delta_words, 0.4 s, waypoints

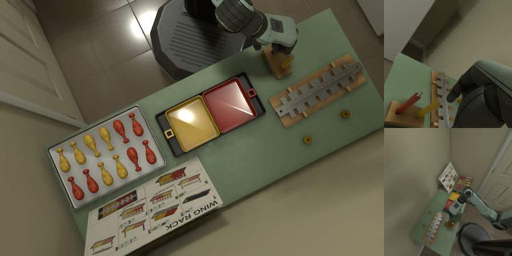R 225 953 356, 7 99 -10, 100 -7 7, 42, tips 19 13 149, 20 95 150, 8 53 90, -13 48 80. Base. Camera 2028, -1 99 12, 100 1 0

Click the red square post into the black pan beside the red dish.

R right 49 down 34 away 44 tipaway 5 ccw 18 tipleft 5 close 12t500505499i500491499m500500500r500500500 B500500500
